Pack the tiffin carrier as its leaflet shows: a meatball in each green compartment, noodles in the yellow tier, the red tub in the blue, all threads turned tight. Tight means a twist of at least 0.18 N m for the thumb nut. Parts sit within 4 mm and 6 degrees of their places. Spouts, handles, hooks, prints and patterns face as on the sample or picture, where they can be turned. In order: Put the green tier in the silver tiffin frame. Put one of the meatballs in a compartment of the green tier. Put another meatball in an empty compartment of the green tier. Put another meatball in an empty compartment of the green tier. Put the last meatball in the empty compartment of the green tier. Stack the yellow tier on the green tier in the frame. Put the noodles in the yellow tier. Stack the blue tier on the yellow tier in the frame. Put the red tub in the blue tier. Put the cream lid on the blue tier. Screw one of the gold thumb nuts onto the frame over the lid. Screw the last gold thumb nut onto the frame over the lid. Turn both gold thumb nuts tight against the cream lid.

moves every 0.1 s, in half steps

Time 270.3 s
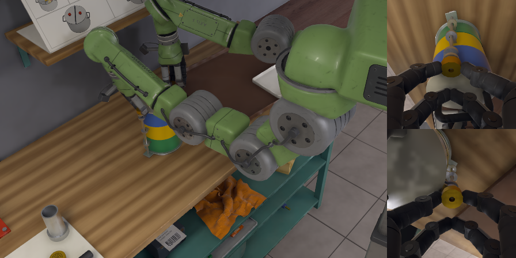C543 R476705528508600499513500599018t518484646i518518646m482505645r482495645e543655501 L453704502527594521439500579018t519516645i518483646m482495645r482504645e494665440

Rt500516493i500476489m500478487r500522487 L504498496500542500500
Rt500515493i500477490m500479488r500521488 L504496496500532500500
Rt500516493i500476489m500478487r500522487 L504496498500512502500
hold
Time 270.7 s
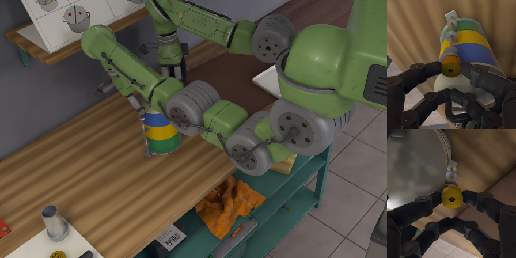C543 R476705528508600499513500599018t518484646i518519646m482505645r482495645e543655501 L454704501531594516455500589018t519516645i518482646m482495645r482504645e493660442

Rt500519491i500471486m500473483r500526483
Ri500472487m500474484r500525484
Rt500514494i500478491m500480489r500520489
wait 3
R504500496500518500500
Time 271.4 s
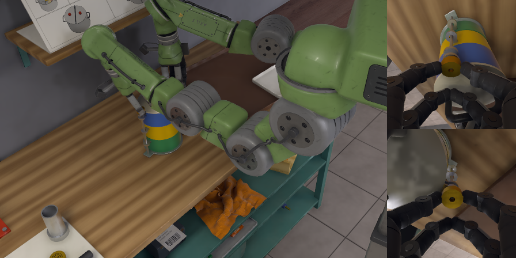C543 R476705528508600499514500599018t518484645i518519646m482505645r482495645e543655501 L454703501531594516455500589018t519516645i518482646m482495645r482504645e493660442

R502500494500536500500
R502500494500542500500t500516493i500476489m500477487r500522487
R502500494500540500500t501519491i500471486m500473483r500526484
R502500496500526500500t501523489i500467483m500469480r500530480
